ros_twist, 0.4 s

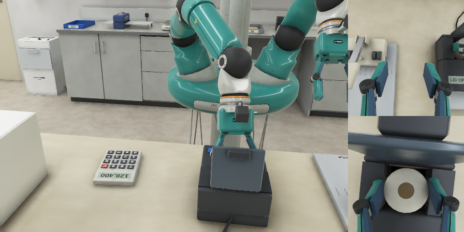R 718 1 103, 44 6 -89, 14 -99 0, 65. L 618 201 253, 63 0 -78, 0 -100 0, 54. Camera 1295 -41 491, -90 -14 -41, -15 99 0

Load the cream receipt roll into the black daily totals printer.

right_twist: {linear: {x: -0.001, y: 0.000, z: 0.000}, angular: {x: 0.00, y: 0.00, z: 0.00}}
right_gripper: {position: 0.080}
left_twist: {linear: {x: 0.000, y: 0.000, z: 0.000}, angular: {x: 0.00, y: 0.00, z: 0.00}}
left_gripper: {position: 0.054}
